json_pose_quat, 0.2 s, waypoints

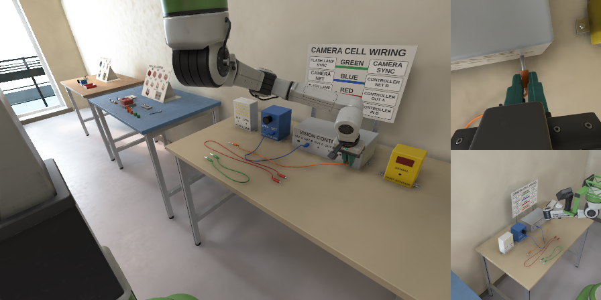R 839 -207 56, 42 0 -91, 1 -100 0, 11. Base. Camera -10 -462 595, 55 66 -51, 73 -68 -8
{"arm": {"position": [0.839, -0.207, 0.056], "rotation": [0.001, 0.977, 0.003, 0.213], "gripper": 0.011}, "base": [0.000, 0.000, 0.000]}

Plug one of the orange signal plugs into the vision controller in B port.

{"arm": {"position": [0.845, -0.208, 0.057], "rotation": [-0.001, 0.977, 0.005, 0.215], "gripper": 0.000}}
